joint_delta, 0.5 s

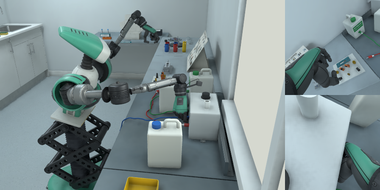R joints 117 20 -99 60 -97 97 -37, 687 -145 894, 27 30 -92, -14 -93 -35, 1, tips 12 37 104, 18 60 108, 7 45 63, -10 43 56, -22 42 51. L joints -3 95 71 101 95 -104 16, 415 438 1151, 1 0 -100, -100 -1 -1, 18, tips 17 -24 106, 17 -70 108, 6 -43 74, -10 -40 66, -21 -39 59. Torso joints 137. Base. Camera 676 -1400 1600, -16 90 -41, 99 17 -2

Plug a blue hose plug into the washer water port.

R511570500617470448459499t508520486i505476483m500500500r500500500l500500500 L500499500500500500500501t500500500i500500500m500500500r500499500l500500500 B501500501
